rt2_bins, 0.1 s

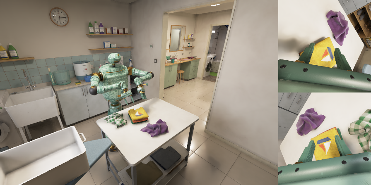R 560 -102 1016, 63 1 -78, -45 -81 -38, 56. L 567 83 1018, 62 -5 -78, 43 -81 39, 56. Base. Camera 1539 -748 1637, -72 56 -40, 62 78 -2

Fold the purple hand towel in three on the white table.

0 131 126 132 120 129 139 126 131 130 132 137 127 118 126 128 128 128
